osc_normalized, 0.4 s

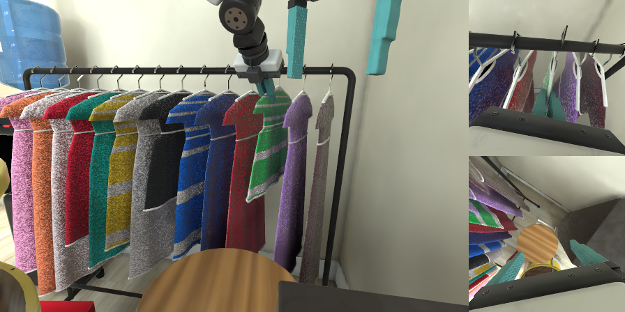R 668 -201 1031, 0 0 -100, 0 -100 0, 110. L 851 110 982, 65 34 -68, 46 -89 0, 9. Camera 365 -407 999, 56 79 -26, 82 -58 1

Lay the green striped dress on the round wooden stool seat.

[0.000, 0.000, 0.000, 0.000, 0.000, 0.000, -1.00, 0.090, 0.052, 0.049, 0.001, -0.009, 0.002, 1.00]
